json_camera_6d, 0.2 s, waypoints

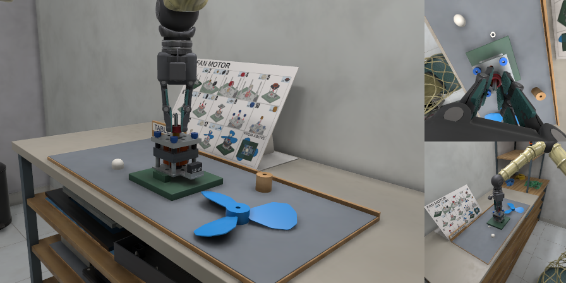R -78 -44 837, -3 97 26, 99 0 12, 19. Camera 326, 3 -97 -26
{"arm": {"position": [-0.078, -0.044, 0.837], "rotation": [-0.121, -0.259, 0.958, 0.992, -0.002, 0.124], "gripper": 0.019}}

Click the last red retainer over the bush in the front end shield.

{"arm": {"position": [-0.079, -0.038, 0.838], "rotation": [-0.121, -0.260, 0.958, 0.992, -0.002, 0.125], "gripper": 0.010}}
